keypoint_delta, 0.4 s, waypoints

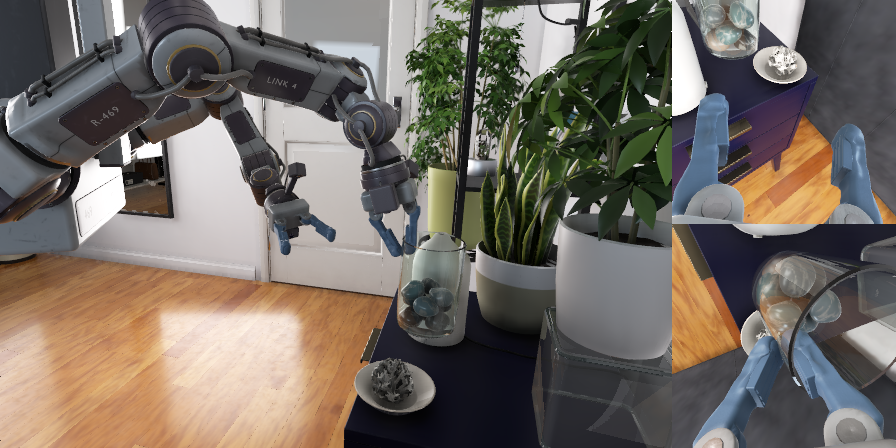R 98 191 571, 28 96 -8, 92 -29 -28, 3. L -46 219 684, 51 36 -78, -86 11 -51, 72. Base. Camera 1023, 0 27 96, 100 -1 0

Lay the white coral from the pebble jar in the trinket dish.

R581507420510498517503500532 L501500500 B500500500
